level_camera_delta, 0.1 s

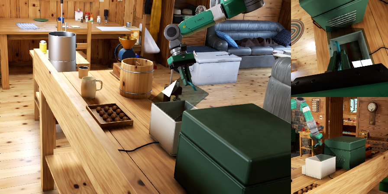R 219 459 1471, 33 82 -47, -90 12 -42, 10. Base. Camera 751, 3 34 94, 100 -8 0

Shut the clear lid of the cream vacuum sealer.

R529538513498499506497 B500500500
